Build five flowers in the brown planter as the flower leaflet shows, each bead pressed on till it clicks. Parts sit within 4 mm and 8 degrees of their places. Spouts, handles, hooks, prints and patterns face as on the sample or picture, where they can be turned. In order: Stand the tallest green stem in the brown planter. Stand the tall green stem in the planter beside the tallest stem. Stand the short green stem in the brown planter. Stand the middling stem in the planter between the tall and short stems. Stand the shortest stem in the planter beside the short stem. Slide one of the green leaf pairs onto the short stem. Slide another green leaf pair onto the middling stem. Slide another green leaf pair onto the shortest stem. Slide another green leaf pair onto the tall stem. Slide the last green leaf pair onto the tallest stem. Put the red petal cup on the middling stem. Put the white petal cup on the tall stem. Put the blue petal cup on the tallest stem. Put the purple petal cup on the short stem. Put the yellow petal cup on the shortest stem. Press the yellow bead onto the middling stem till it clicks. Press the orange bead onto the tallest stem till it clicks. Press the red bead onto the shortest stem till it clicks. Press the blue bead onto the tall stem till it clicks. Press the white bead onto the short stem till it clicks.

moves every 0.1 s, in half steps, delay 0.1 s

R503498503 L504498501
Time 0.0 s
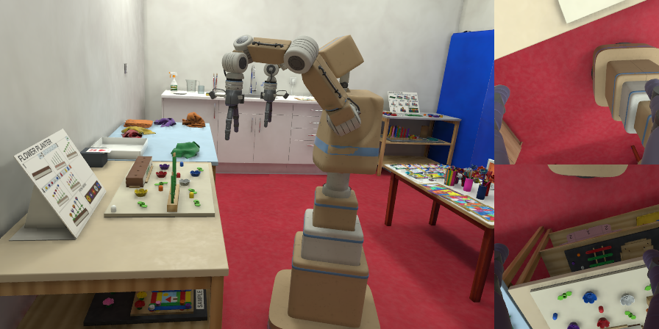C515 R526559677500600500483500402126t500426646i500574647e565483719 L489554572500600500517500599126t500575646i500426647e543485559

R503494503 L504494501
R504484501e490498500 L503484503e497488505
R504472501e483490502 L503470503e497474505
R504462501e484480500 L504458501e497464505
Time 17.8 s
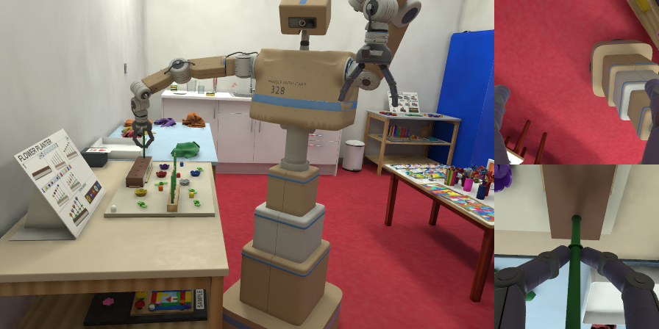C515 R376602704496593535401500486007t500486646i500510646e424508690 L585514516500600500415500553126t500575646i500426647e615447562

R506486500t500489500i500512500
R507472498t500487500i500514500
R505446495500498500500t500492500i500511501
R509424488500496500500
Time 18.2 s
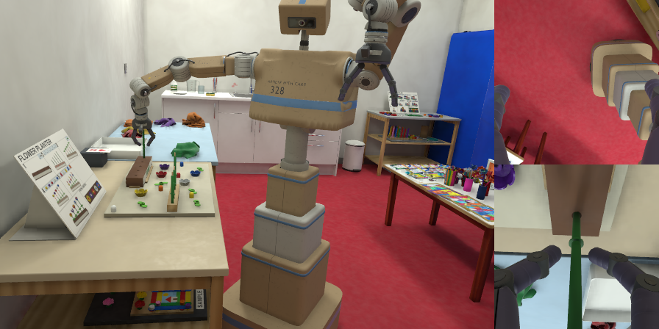C515 R376596703495594535401500486032t500474646i500523646e424504693 L585514516500600500415500553126t500575646i500426647e616446562

R515416473498492500500
R522422454494486499500
R533448432492480498500
R543472412492474498500
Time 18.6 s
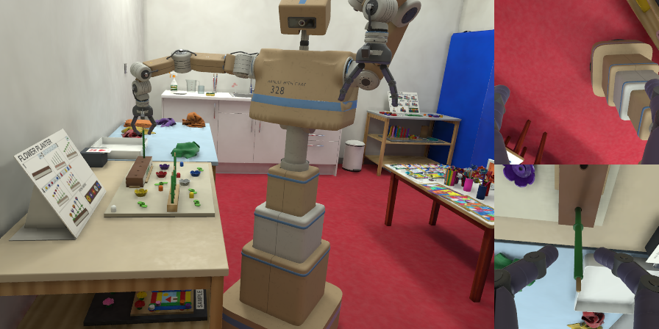C515 R380581693492595530403500475034t500474646i500525647e425496700 L585514516500600500415500553126t500575646i500426647e615446562

R549490401491470496500e498482483
R553498396489468493500e496486474
R558500393489466493500e496490468
R563502396489466493500e496490460
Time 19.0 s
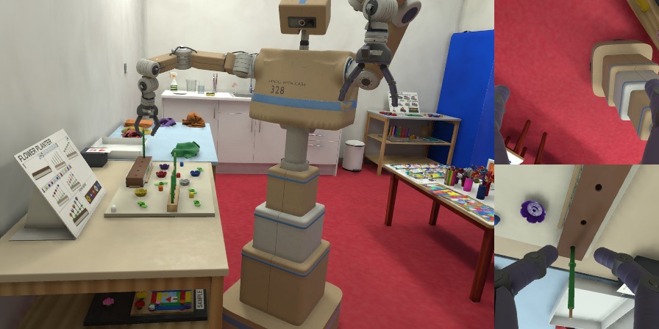C515 R389581674489597523410500456034t500474646i500525647e424494698 L585514516500600500415500553126t500575646i500426647e616446562

R564502399487468493500
R566502401488468491500
R569502404490468489500
R573500405490468489500
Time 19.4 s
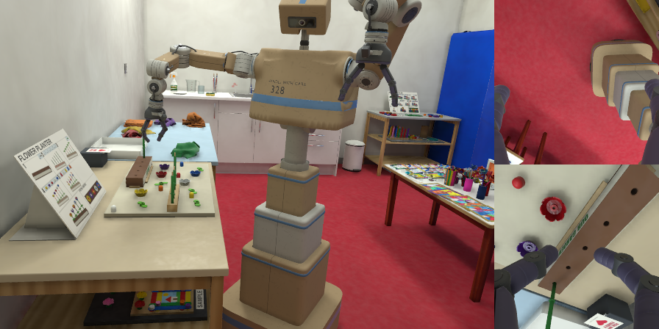C515 R402581651489599512424500435034t500474646i500525647e424492690 L585514516500600500415500553126t500575646i500426647e616446562

R574500409490468489500
R576502412490468489500
R577508414492468490500e509498432
R575516422494470490500e511500433
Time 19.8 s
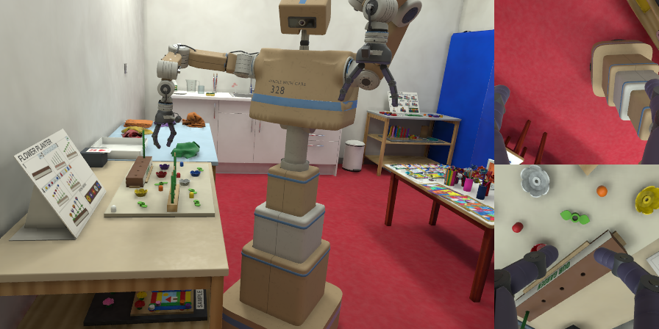C515 R420583628495600504445501417034t500474646i500525647e425492674 L585514516500600500415500553126t500575646i500426647e616446562

R561536437494476492500
R547560454496482493500
R527570476497488495500
R513570491
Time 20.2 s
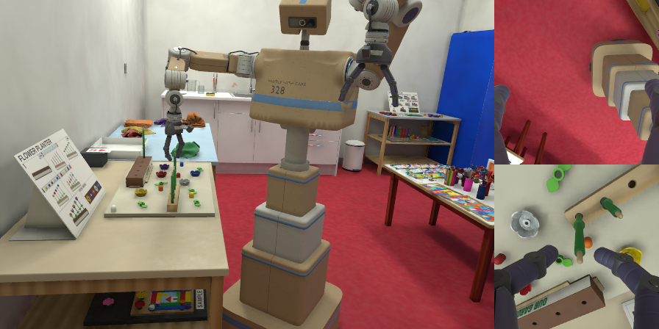C515 R431595617500600502458501409034t500474646i500525647e427498663 L585514516500600500415500553126t500575646i500426647e616446562

R504548499
R501524502
R501506502
hold
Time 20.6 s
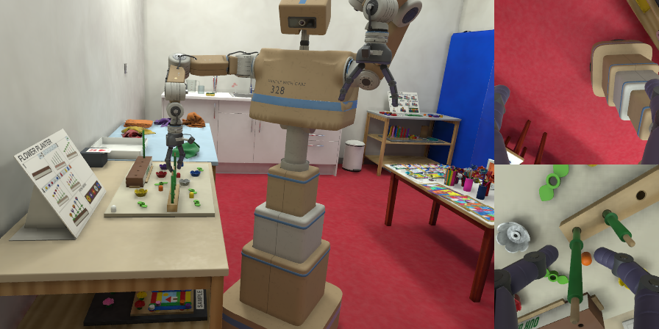C515 R431602617500600501458501409034t500474646i500525647e428502661 L585514516500600500415500553126t500575646i500426647e616446562

hold
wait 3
R499498504
hold
hold
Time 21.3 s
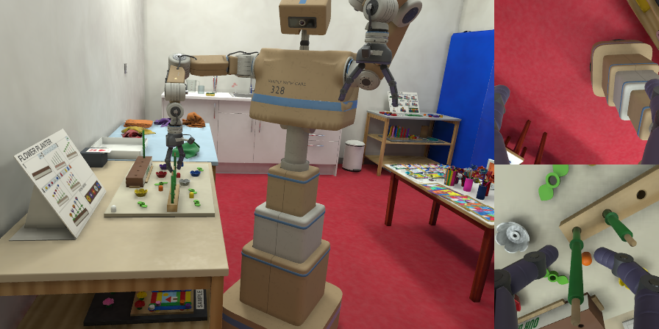C515 R431602617500600501458501409034t500474646i500525647e428502662 L585514516500600500415500553126t500575646i500426647e616446562

hold
R501500502t500505500i500495500
R501504502498500501500
R501510502t500505500i500495500
R501512502t500505500i500495500
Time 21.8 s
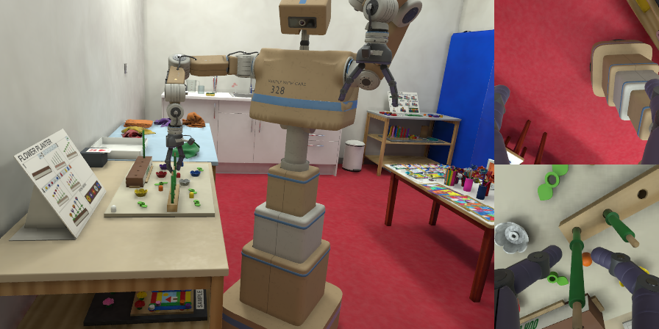C515 R431604617500600500458500409025t500479646i500520647e428503662 L585514516500600500415500553126t500575646i500426647e616446562

R502510500t500505500i500495500
R502506500t500505500i500495500
R502502500t500505500i500495500
Rt500505500i500495500
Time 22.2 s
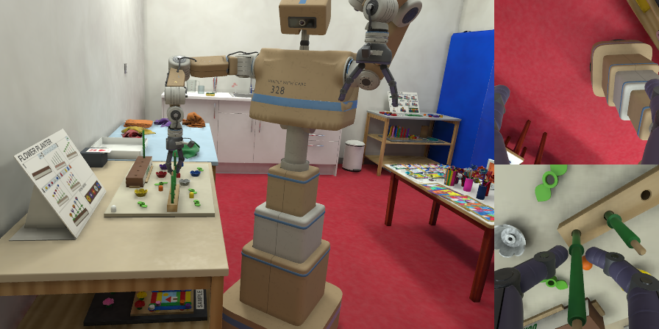C515 R431606617500600500458500409013t500485646i500515647e428505662 L585514516500600500415500553126t500575646i500426647e616446562

Rt500505500i500495500
Rt500505500i500495500
Rt500501499i500497499
Rt500504498i500492497
Rt500505497i500491495
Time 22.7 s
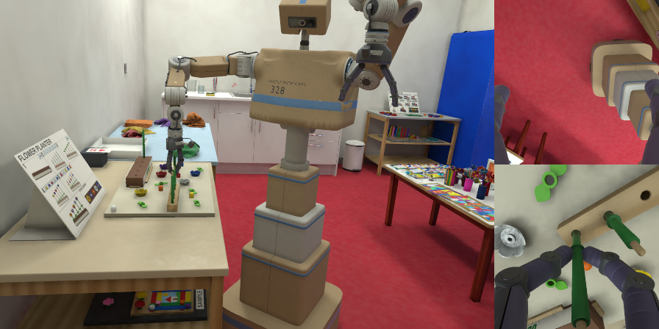C515 R431606617500600500458499409007t500488646i500512647e428505662 L585514516500600500415500553126t500575646i500426647e616446562

Rt500506497i500491496
Rt500506498
Ri500492497
R501496502
R501488502
R501476502500500498500
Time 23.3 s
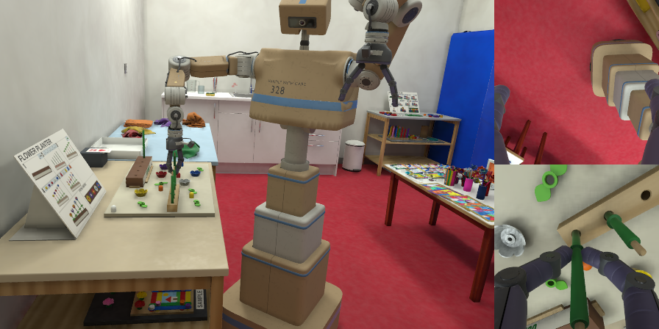C515 R431606617500600500458500409006t500489646i500511646e428505662 L585514516500600500415500553126t500575646i500426647e616446562

R501454504
R498436508500502500500e494458509
R488428524500508500500e491454527
R475430543502514500500
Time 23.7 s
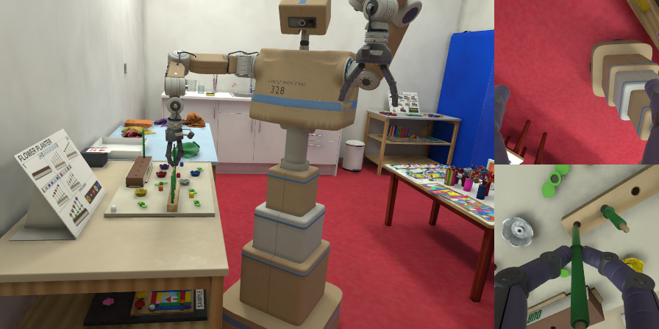C515 R430595618500600499457500410006t500489646i500511646e427499664 L585514516500600500415500553126t500575646i500426647e616446562

R463450567502524500500
R453472589500532500500
R450484601500534500500
R451490605502534499500
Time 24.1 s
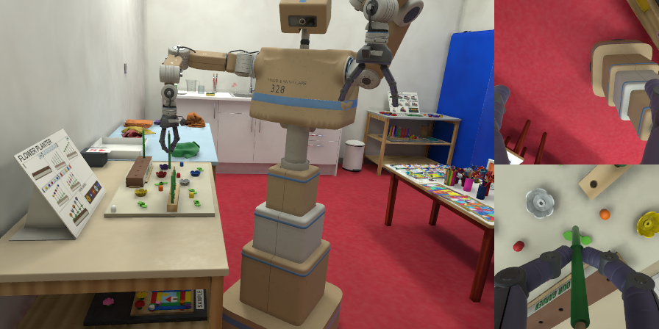C515 R421586634500600499440499420006t500489646i500511646e424494680 L585514516500600500415500553126t500575646i500426647e617446561

R454492604502534500500
R453492606502536500500
R452490603500536500500
R450490601500536500500
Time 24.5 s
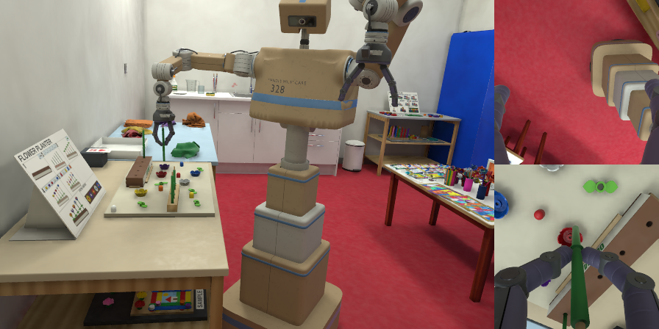C515 R410585657501600500421501439006t500489646i500511646e425496702 L585514516500600500415500553126t500575646i500426647e616446561

R444490600502536500500
R438492594501536502500
R429492579501534502500
R422494567502534500500
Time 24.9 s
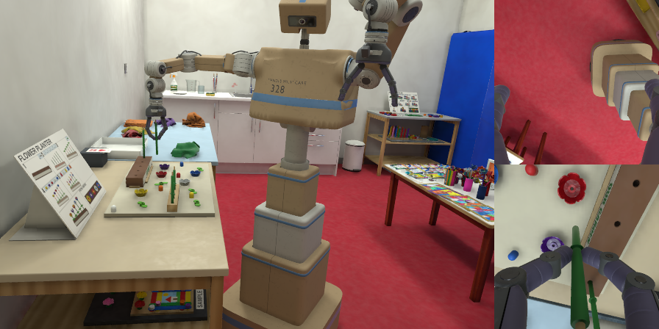C515 R397584678501600499407501463006t500489646i500511646e429498715 L585514516500600500415500553126t500575646i500426647e616446561

R421508546502532500500
R427524527501526502500
R448538510503516503500
R473546501503508503500
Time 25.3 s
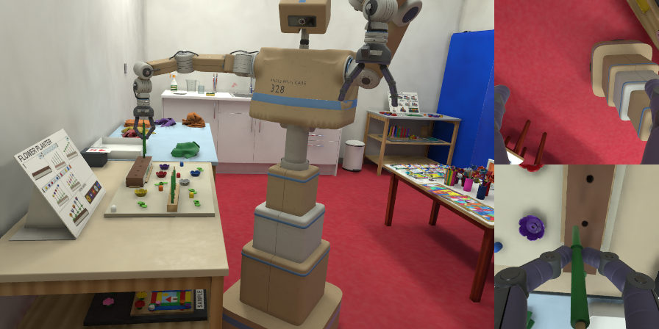C515 R379589687502600500401502485006t500489646i500511646e426499704 L584514516500600500415500553126t500575646i500426647e616446561

R490536498
R500520500
R502504500500500502500
R502498499
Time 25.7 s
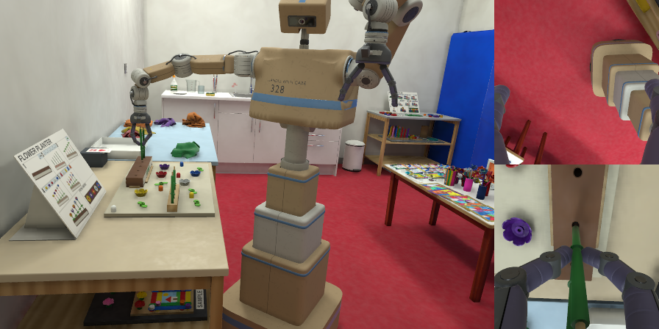C515 R378595687501600501401501486006t500489646i500511646e425502701 L585514516500600500415500553126t500575646i500426647e616446561

hold
hold
hold
hold
R506496501
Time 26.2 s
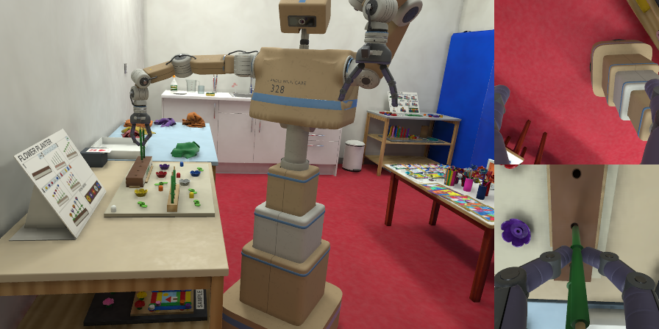C515 R377595687501600500401501486006t500489646i500511646e425502701 L585514516500600500415500553126t500575646i500426647e616446561

R506496500
hold
hold
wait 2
R504500501501500502500
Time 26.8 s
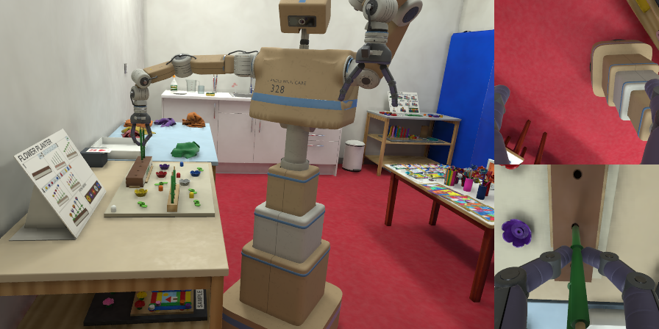C515 R378595687501600500401501486006t500489646i500511646e425502701 L585514516500600500415500553126t500575646i500426647e616446561

R503504503503500503500
R503508503
R504510501
R504514501
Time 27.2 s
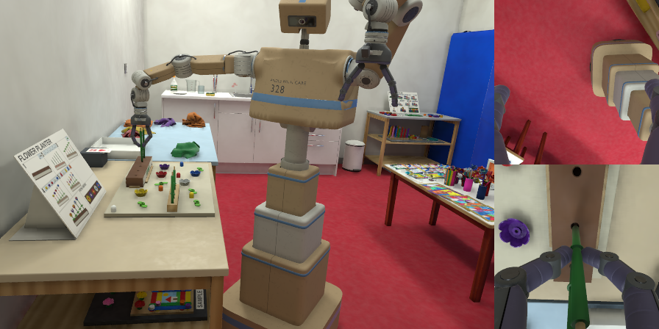C515 R378597687499600502401500486005t500489646i500511646e425503701 L585514516500600500415500553126t500575646i500426647e616446561

R506522501
R508534502t500506498i500493499
R505546505i500492498
R500556510502500499500
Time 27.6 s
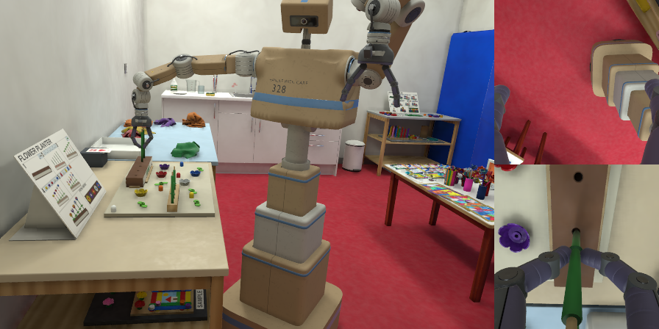C515 R379598685499600501401499486006t500487646i500510643e425504699 L587514515500600500415499553126t500575646i500426647e616446561

R493506504500500500500
R490496500496500499500
R500488498t500502499i500497500 L505496503
hold
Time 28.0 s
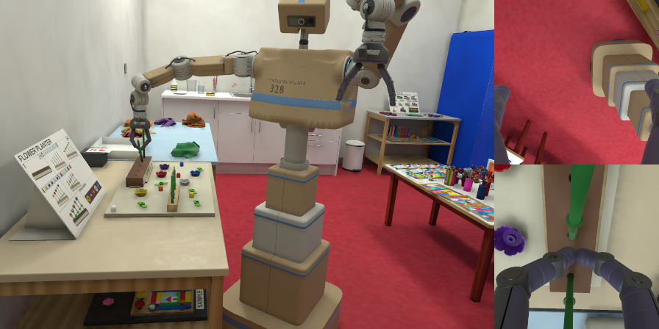C515 R377601686500600500401500486000t500492645i500506644e425505699 L583514516501600500415500553126t500575646i500426647e615446561

Rt500503499
Ri500497499
R500494500t500501499i500499499
R501490502t500493500i500508501
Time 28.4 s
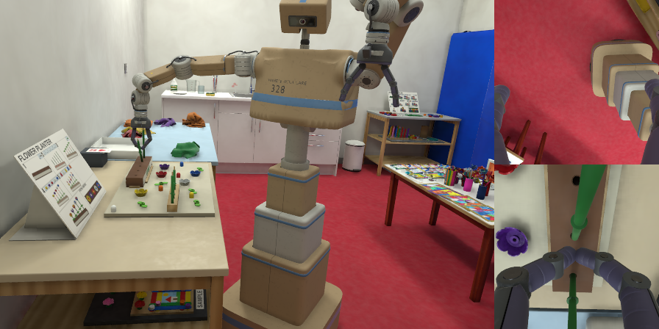C515 R378599685499600500401499486000t500492645i500506644e425504700 L585514516500600500415500553126t500575646i500426647e616446561

R504480501t500485501i500517502
R506468501t500484501i500518502
R504462499
R504464501
